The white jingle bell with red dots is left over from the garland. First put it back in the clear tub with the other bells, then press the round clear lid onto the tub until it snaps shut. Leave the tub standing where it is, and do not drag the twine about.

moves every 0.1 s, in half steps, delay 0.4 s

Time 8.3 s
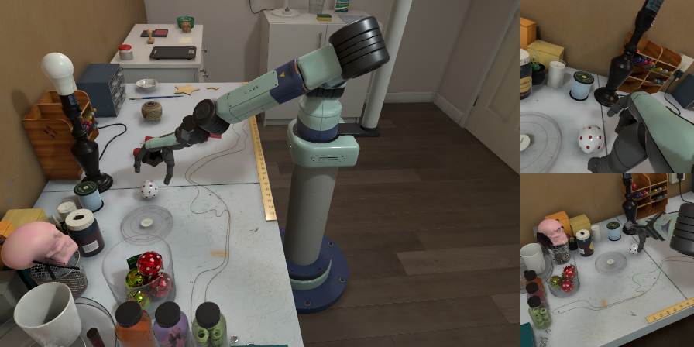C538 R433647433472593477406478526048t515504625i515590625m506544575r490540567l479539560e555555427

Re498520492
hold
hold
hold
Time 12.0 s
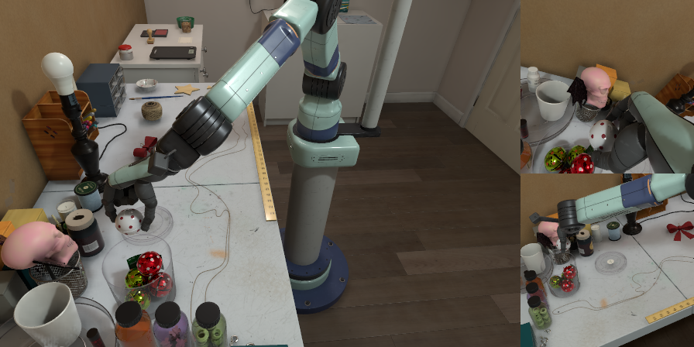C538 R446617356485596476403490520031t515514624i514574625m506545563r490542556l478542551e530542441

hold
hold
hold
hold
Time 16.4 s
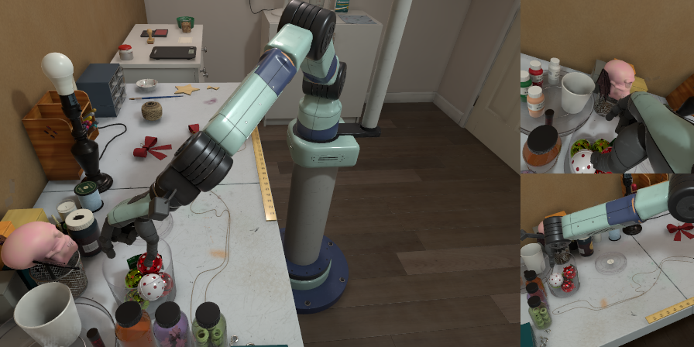C538 R447624350488597478402492516036t515511624i515581625m506543574r490540566l478539560e528548438

R467512641515484495500
R467532632515484495500
R473562615515484495500
R479590590515484495500
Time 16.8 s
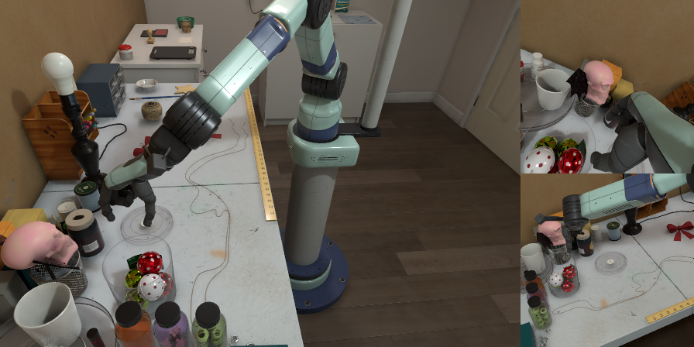C538 R442619371493599485400493505036t515511624i515581625m506543574r490540566l478539560e526532454

R485610563512484496500
R489620542512484496500
R492612528511486497500
R494592517508488498500
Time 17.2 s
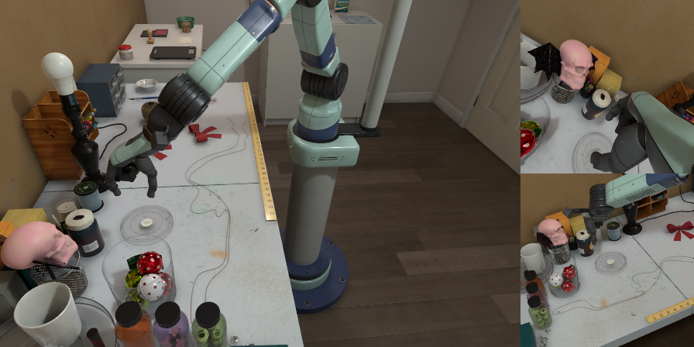C538 R438624392497600492400496496036t515511624i515581625m506543574r490540566l478539560e524528462

R498564511505492499500
R500536504
hold
hold
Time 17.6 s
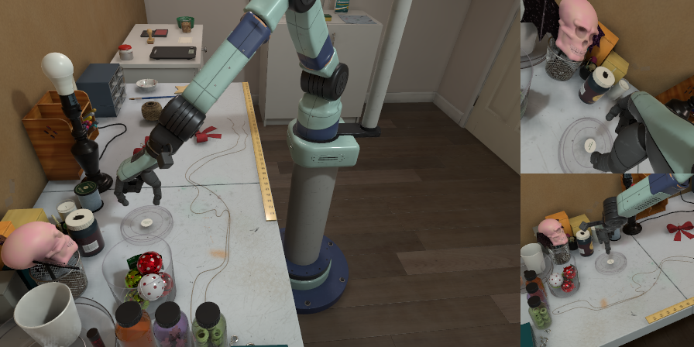C538 R436642399499600498401499487036t515511624i515581625m506543574r490540566l478539560e519533458

hold
hold
Rt500499500i500503500m500500501
Rt500488501i500516498m499504512r500500506l501499501
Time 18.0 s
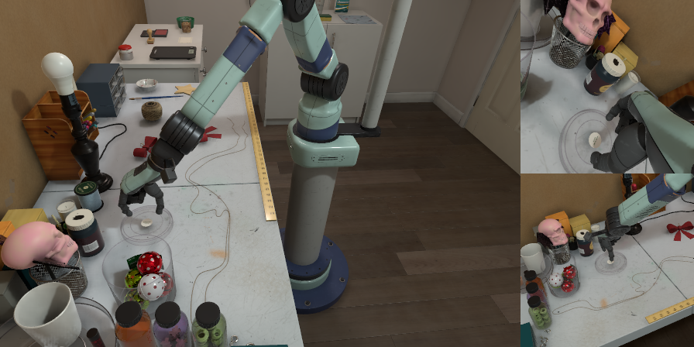C538 R436648400500600500401500485036t515511624i515581625m506543574r490540566l478539560e518535456

Rt497472496i503533491m498527534r498509529l501500515
Rt498463488i505540484m498565537r496544547l497521540
Rt501467483i505527487m499577519r493581532l490561538
Rt502480486i503516490m500554500r499574509l490582505
Rm500523494r502545490l493559485
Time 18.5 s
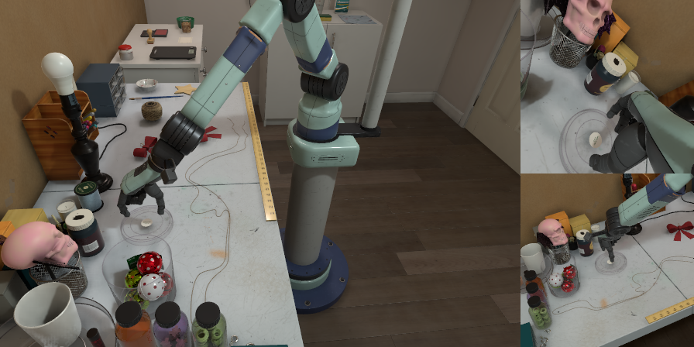C538 R436648400500600500401500485061t514498625i516599623m505550591r490540577l479538565e518535456

Rt500497496m500509495r503517491l499527482
Rl501508492
R500508500t500499499l501503496
R499526502
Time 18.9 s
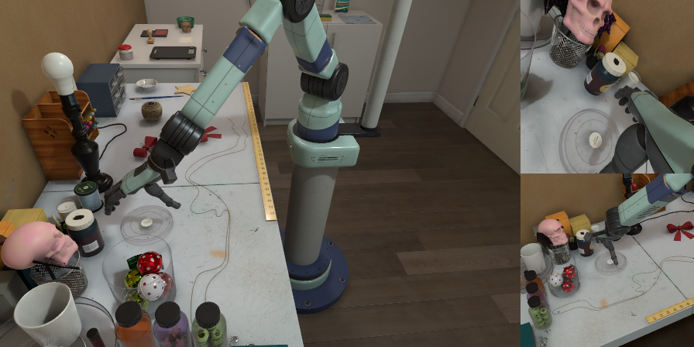C538 R436648400500600500401500485096t515465608i521628608m504624612r485620611l469610597e518535456

R497544501
R497558501e488530474
R498560499
R500556500
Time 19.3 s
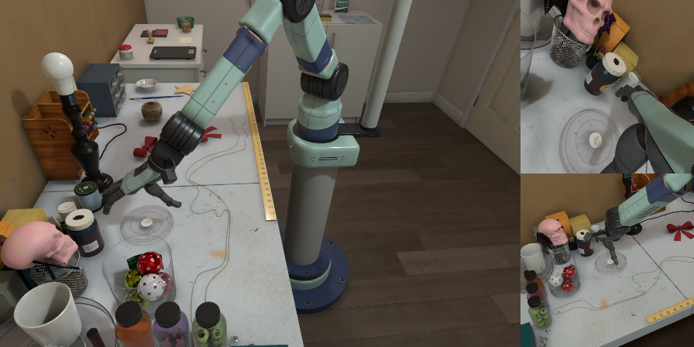C538 R436649400500600500401500485096t515464606i521630607m504630608r487630604l469624585e518535456

R500544500
hold
R500512500
hold
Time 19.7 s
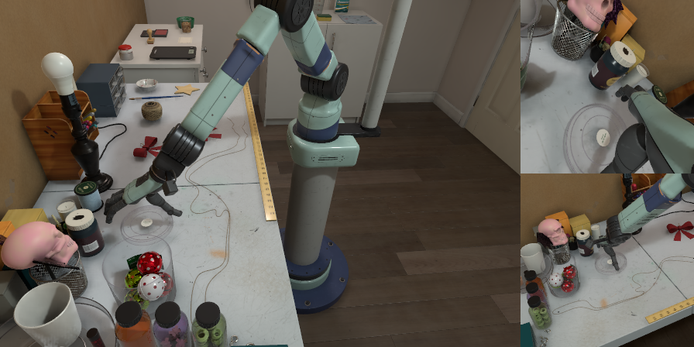C538 R436657400500600500401500485096t515464606i521630607m504630608r487630604l470623586e516539452

hold
hold
Rt500504504i500494505m500494505r500494505l502494507
Rt500512510i500488510m500488510r500488510l502489511
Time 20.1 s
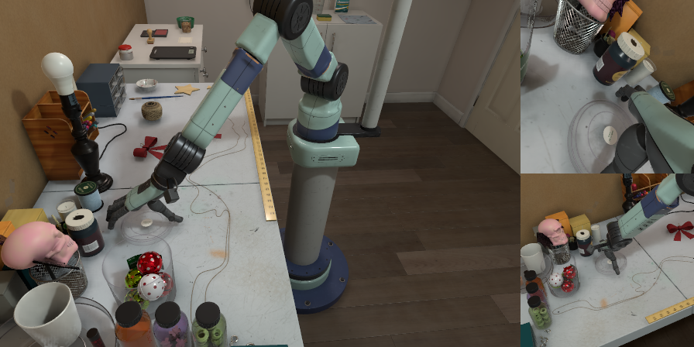C538 R436662400500600500401500485096t515464606i521630607m504630608r487630604l470623586e516542449

Ri500488509m500489509r500489509l502489510
Rt500509507i500487509m500489509r500489508l500488509
Rt500503503i500490507m500496503r500489507l500491506
Rt500500499i500498500m500500499r500497502l499504497
R503504499t500504501i500497500m500500498
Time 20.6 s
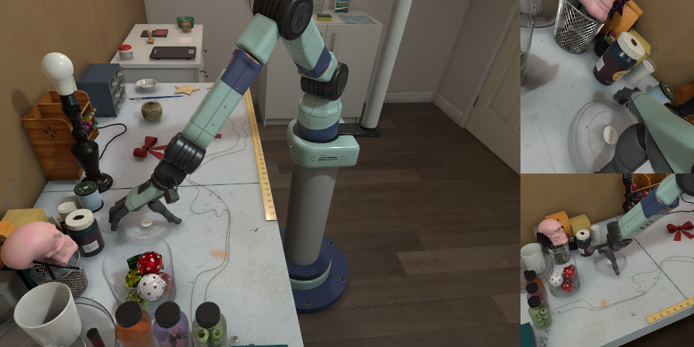C538 R436662400500600500401500485096t515471613i521621614m504622615r487622612l472614595e516542449

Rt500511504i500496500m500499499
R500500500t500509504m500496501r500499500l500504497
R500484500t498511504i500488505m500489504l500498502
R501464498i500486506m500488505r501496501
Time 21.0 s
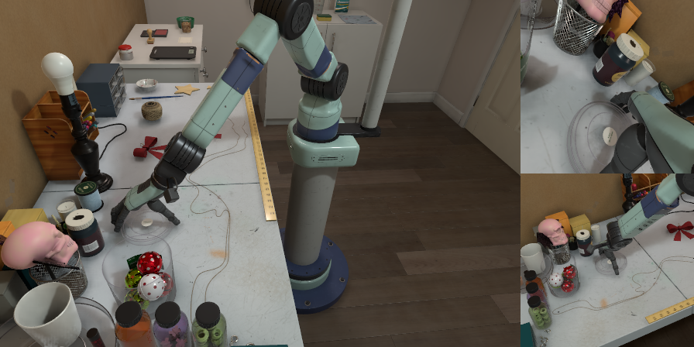C538 R436661400499600500401499485096t515473615i521617618m504619618r487615617l472608600e516542449

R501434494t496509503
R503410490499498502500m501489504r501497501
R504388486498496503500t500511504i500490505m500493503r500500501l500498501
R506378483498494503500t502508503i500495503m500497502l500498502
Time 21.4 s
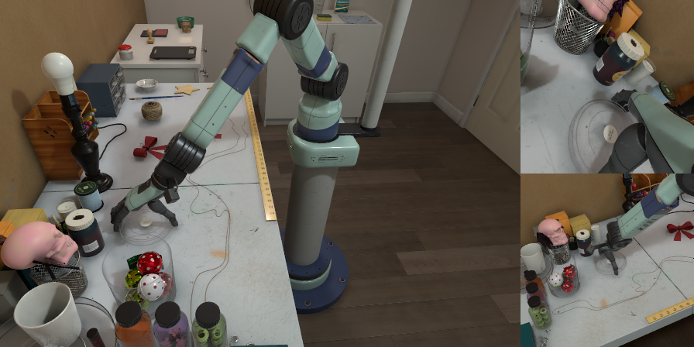C538 R436661400500600500401500485096t517477617i521618617m504619618r487617616l472608600e516542449

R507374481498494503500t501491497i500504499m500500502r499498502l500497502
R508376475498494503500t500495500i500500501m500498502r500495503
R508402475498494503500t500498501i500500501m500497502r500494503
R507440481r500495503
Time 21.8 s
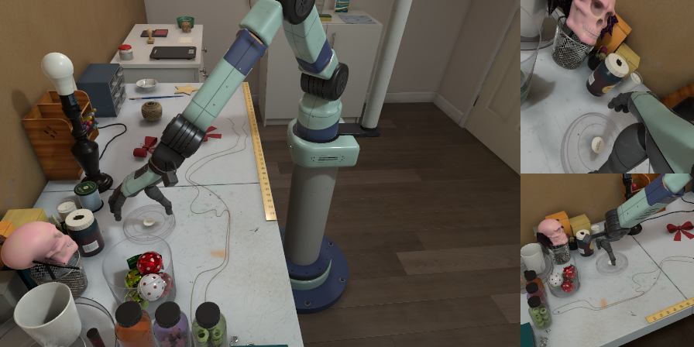C538 R436647398499600499401499484096t514488621i521605623m504609623r488615617l472605601e518536455

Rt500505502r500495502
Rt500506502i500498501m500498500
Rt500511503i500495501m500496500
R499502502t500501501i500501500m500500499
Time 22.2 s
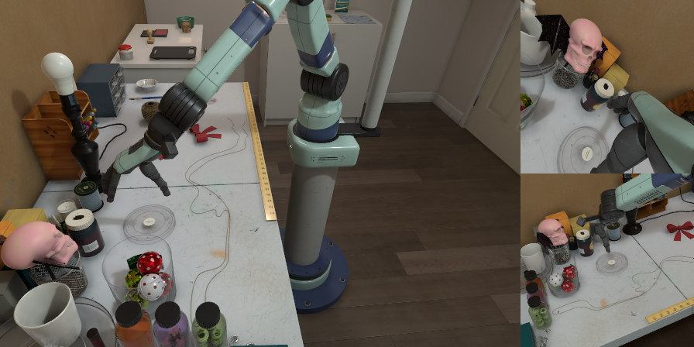C538 R437628394496600498402496480096t515485622i521605625m504605625r488609621l472603603e522528464

R499516509501502498500t500492497i500509497m500507497r500505497l499506496
R500534516501502494500t500479490i500520490m500519491r500514492l498515488
R498558527503504490500t500476485i500522485m500519488r500522485l498518484
R497574533504504486500t498481486m500518487r500516489l499514487
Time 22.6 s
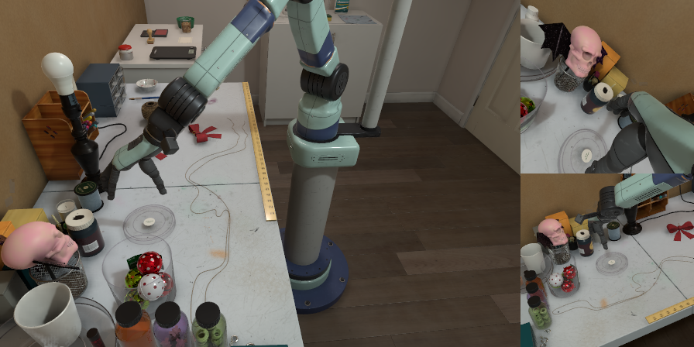C538 R438627394496600498402496480093t515494625i521601625m504602625r488605622l472603603e522527464

R497586533505506484500t500490491i500510491
R499588529505506484500r500505496
R499582521504506486500t501499498m500502498l499504496
R500570512503504488500i500501499
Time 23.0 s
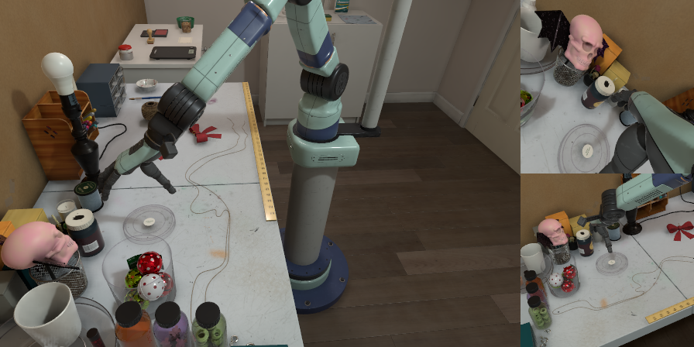C538 R438634397501600499402500482096t515468611i521625612m504624613r488626609l471618591e519529463

R500546504l499504496
R501526503l499503496
R500510500501500498500
hold
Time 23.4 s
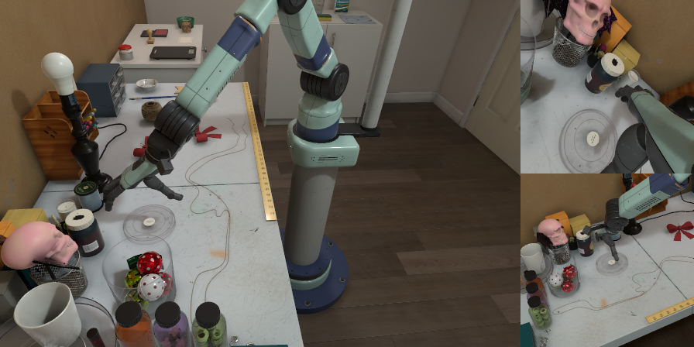C538 R438647401509600501402509485096t515464606i521629607m504630608r488630605l470622587e513534461

hold
hold
R502514501
R503528502
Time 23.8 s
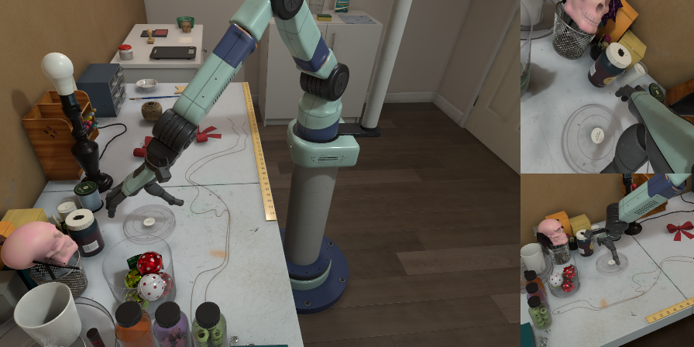C538 R438650401511599501402511485096t515464606i521630607m504630608r488631605l469625584e512535460

R506544501
R506550501
R509550501
R509544501
R506528501
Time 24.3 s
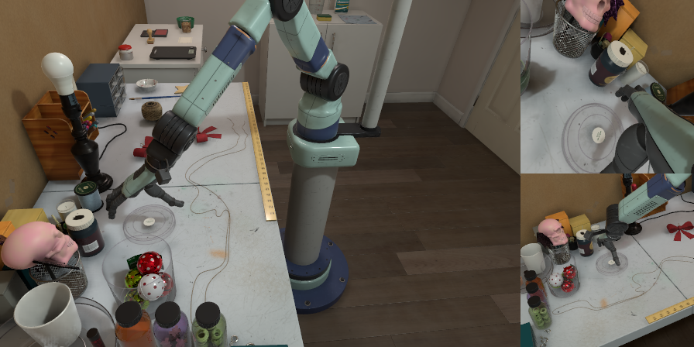C538 R438653402511599502402511485096t515464606i521630607m504630608r488631605l469625583e511537458

R504516500
hold
hold
hold
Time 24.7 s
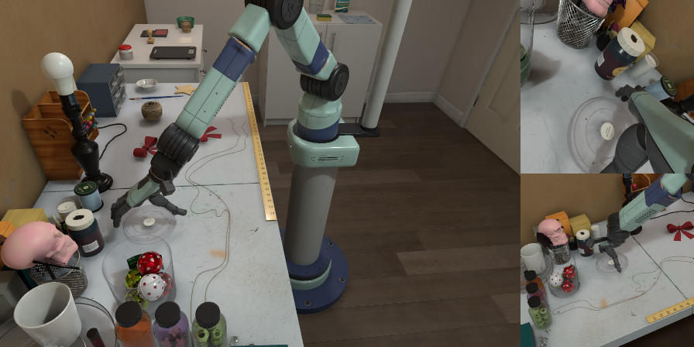C538 R439660402511599502402511485096t515464606i521630607m504630608r488631605l469625583e511540455

Rt493504504
Rt493511509
Rt494518512
Rt494512508
Rt494510505
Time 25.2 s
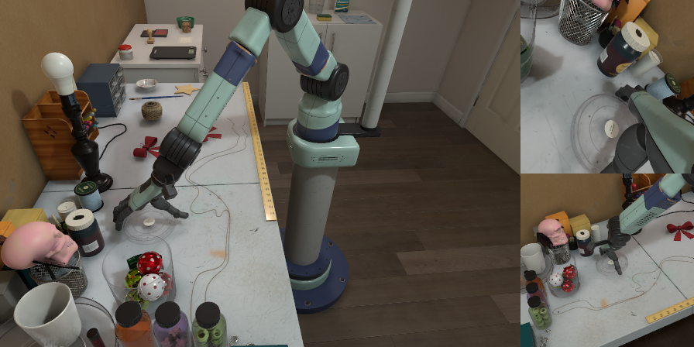C538 R440662402511599502402511485096t515464606i521630607m504630608r488631605l469625583e511540454

Rt493509503
Rt494510503
hold
Rt495504500
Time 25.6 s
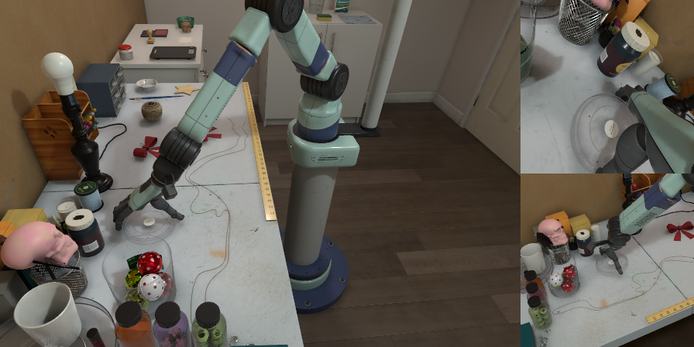C538 R440662402511599502402511485096t505480618i521630607m504630608r488631605l469625583e511540454

Rt495504500
Rt495504500
Rt499503500
Rt502502501
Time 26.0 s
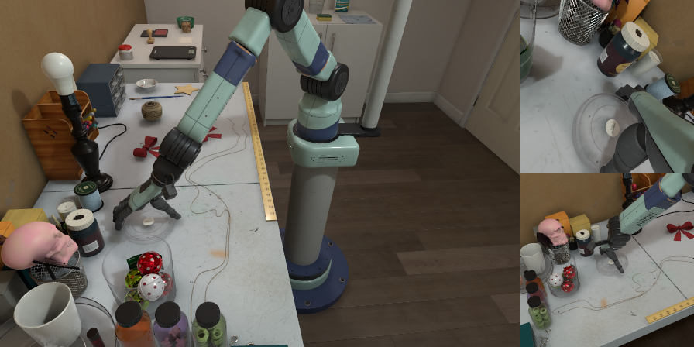C538 R440662402511599502402511485096t498488620i521630607m504631607r488631605l469625583e511540454

hold
R500498500
R500486500
R500470500
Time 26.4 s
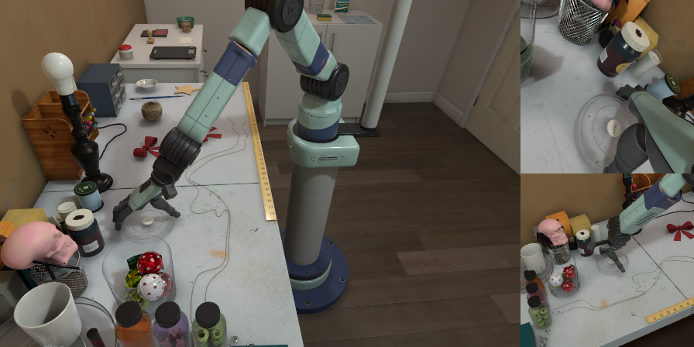C538 R440662402511599502402511485096t494488619i521630607m504631607r488631605l469625583e511540454

R500458500
R500458500
R500468500
R500482500
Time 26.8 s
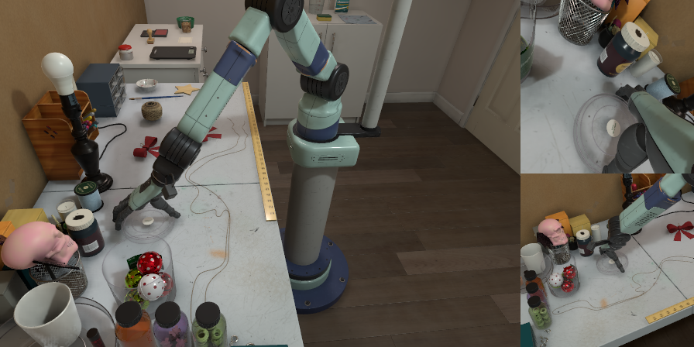C538 R440661402511599502402511485096t496488619i521631607m504631607r488631605l469625583e511540455

hold
hold
hold
R499484497
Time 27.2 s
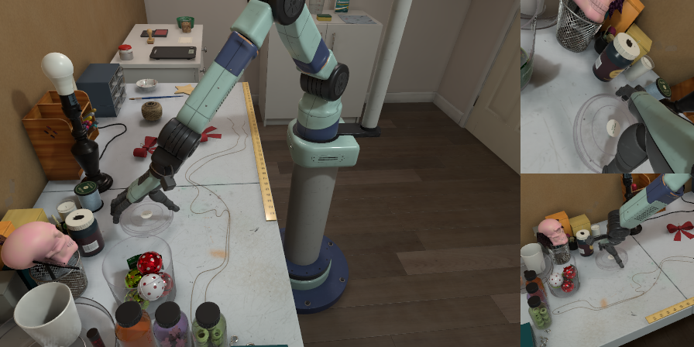C538 R440655402511599501402511485096t496488619i521631607m504631607r488631605l469625583e512537458

R501464494499498502500
R503436488
R505416484499496502500
R504400481501496503500
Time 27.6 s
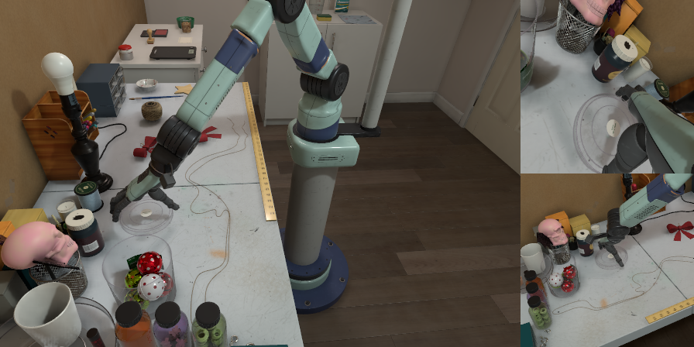C538 R440654402511599502402511485096t496488619i521631607m504631607r488631605l469625583e512536458

R505392480501494503500
R507392469500494504500
R511400458498494503500e515478525
R519416437498494503500
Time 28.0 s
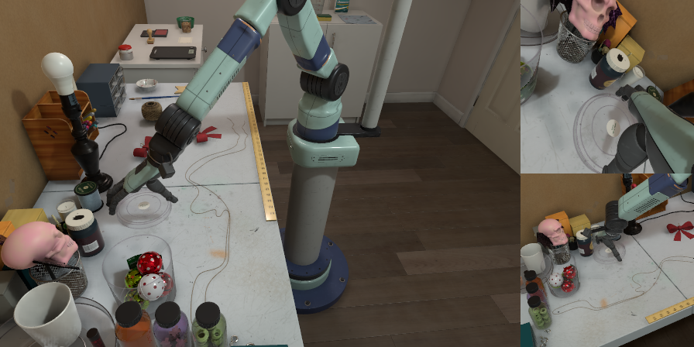C538 R440645400510600501402510484096t496488619i521631607m504631607r488631605l469625583e514533461

R524434421499494502500
R529458405499494502500
R532478396501494503500
R533492391500494504500
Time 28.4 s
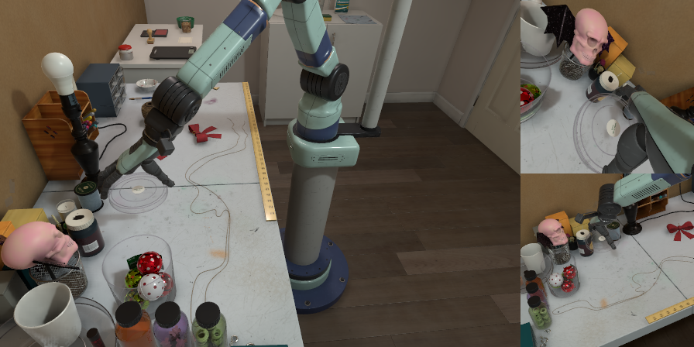C538 R441627394507600501402508481096t496488619i521631607m504631607r488631605l469625583e518528466

R534498390
R534500390498494503500
R535502391498496503500
R533508394498494503500
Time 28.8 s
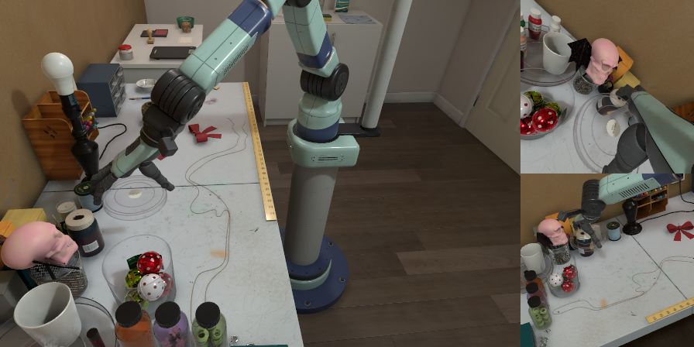C538 R446621378506600501403506477096t496488619i521631607m504631607r488631605l469625583e519531460

R530516404498496503500
R523526427
R514532453
R507526476
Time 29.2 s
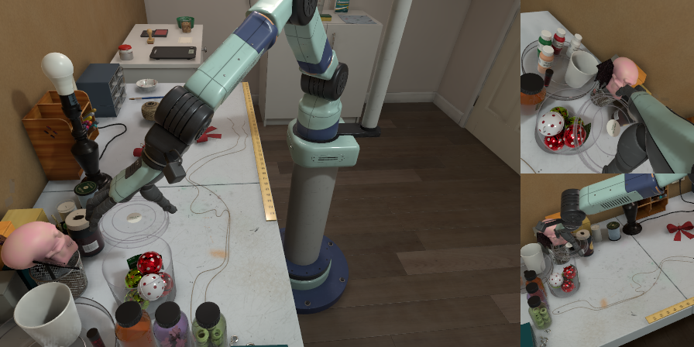C538 R451621361504600501403504475096t496488619i521631607m504631607r488631605l469625583e519539450

hold
R502506497
hold
hold
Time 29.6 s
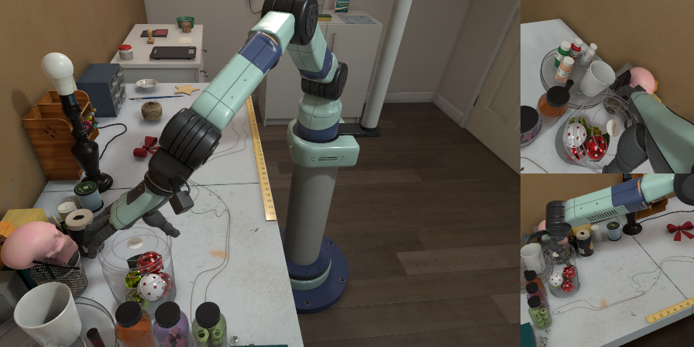C538 R453625352503600501404503474096t496488619i521631607m504631607r488631605l469625583e520545444

hold
R499506502
R499512502
R499518502
R502520501
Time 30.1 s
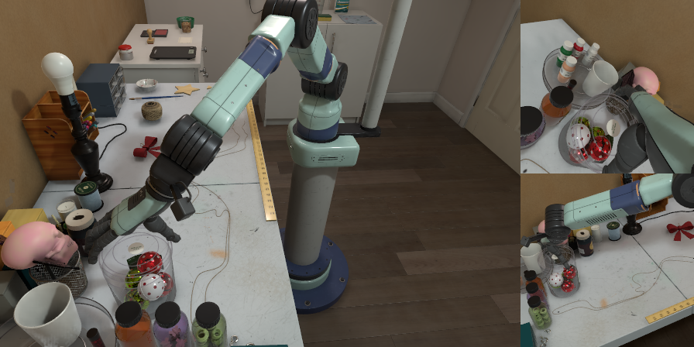C538 R453626351503600500404503474096t496488619i521631607m504631607r488631605l469625583e520546443

R502520501
R501516498
R498512499
R497506498
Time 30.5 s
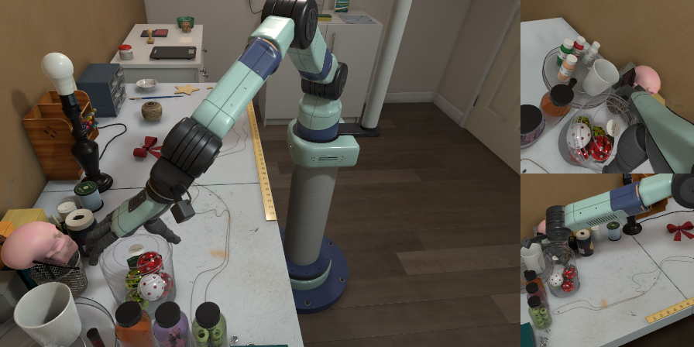C538 R453629351503600500404503474096t496488619i521631607m504631607r488631605l469625583e519547442

R494504499
R494502499
R496504500500500496500
R498504499501500491500
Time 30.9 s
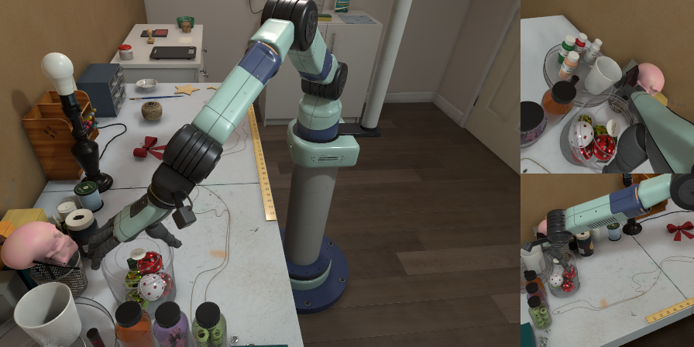C538 R453631351503600500404503473096t496488619i521631607m504631607r488631605l469625583e519548442

R498508499502500489500
R498510499502498489500
R497514501503500490500
R499514502
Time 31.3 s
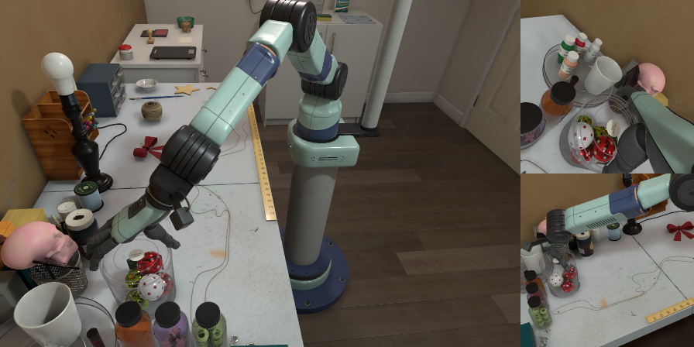C538 R453631351505600500404505474096t496488619i521630607m504631607r488631605l469625583e518548442

R500512500
R500506500501500498500
hold
hold
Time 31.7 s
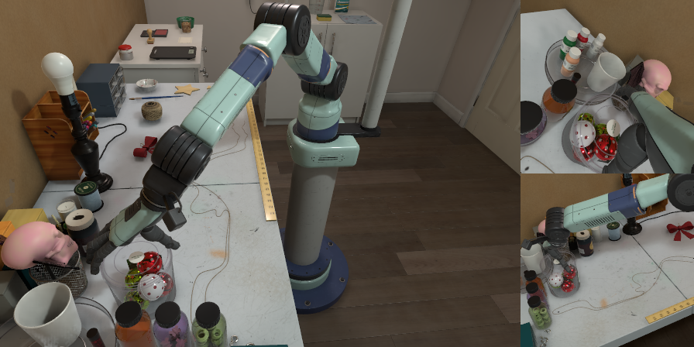C538 R453633351510599502404510474096t496488619i521631607m504631607r488631605l469625583e515551442

hold
hold
R500508500
R500516500
R500522500
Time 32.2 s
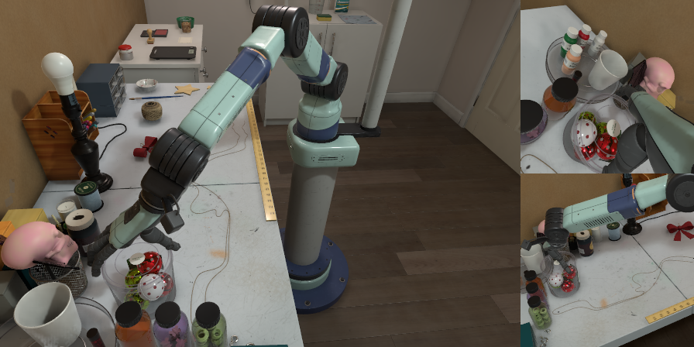C538 R453634351511599502404511474096t496488619i521631607m504631607r488631605l469625583e515551441

R500526500
R500526500
R502526501
R502522501t502506503i500499501m500501500
R502520501i500499501m500499501
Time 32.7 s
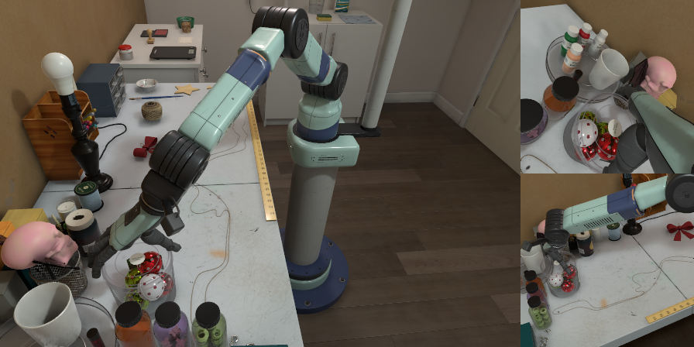C538 R453635351511599502404511474096t495486619i521631606m504631607r488631605l469625583e515552441

hold
R500516500
hold
hold
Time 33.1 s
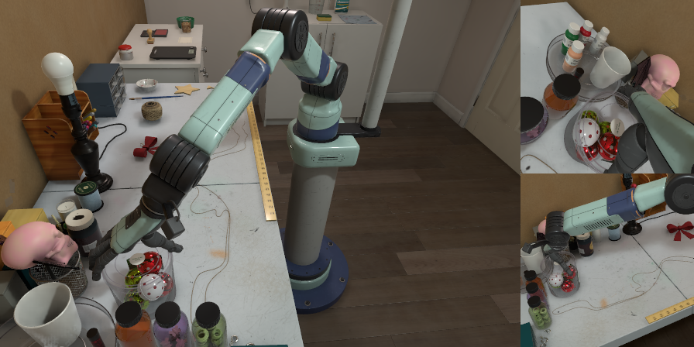C538 R453637351511599502404512474096t493483617i521633605m504632607r488631605l469625583e515553441

R502508501
R502502501
R500496500
R500492500
R500488500
R500486500
hold
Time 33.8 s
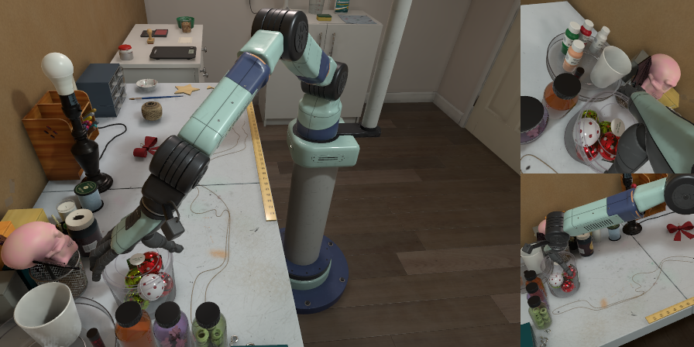C538 R453637351512599503404512474096t494483617i522633605m504631608r488631605l469625583e515552441

Rt500505502
Rt499504501m500499501
Ri500498502
hold
